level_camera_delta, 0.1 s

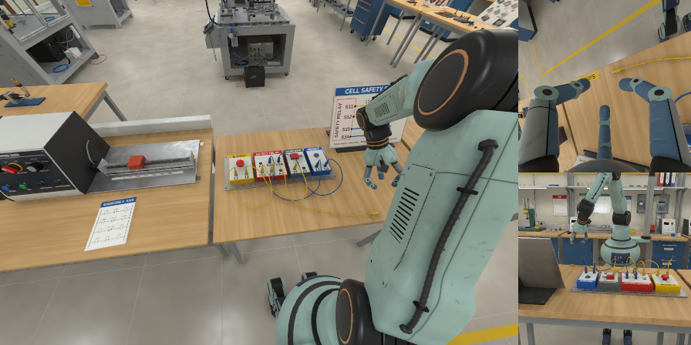R 448 525 337, 41 81 -42, -56 59 59, 50, tips 0 -33 146, 28 16 146, -28 17 147. Base. Camera 716, 0 81 58, 100 0 0

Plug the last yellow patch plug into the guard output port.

R510498483496470495502t500498500i501501500m499500500 B500500500
